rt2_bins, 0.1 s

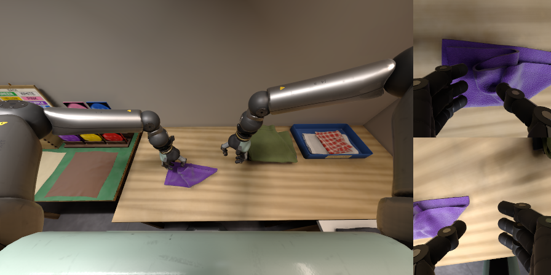R 465 -120 920, 0 13 -99, -26 -96 -13, 40, tips 0 -29 145, 23 28 147, 0 28 147, -23 28 147. L 459 155 838, 0 -14 -99, -9 -99 14, 35, tips 0 27 145, 23 -27 147, 0 -26 146, -23 -26 146. Base. Head 0 52. Camera 131 0 1491, 61 0 -79, 0 -100 0

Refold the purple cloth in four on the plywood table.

0 128 128 128 128 128 128 175 128 128 128 128 128 128 128 128 128 128 128 128 128 128 126 128 128 128 183 128 128 128 128 128 128 128 128 128 128 128 128 128 128 128 128 128
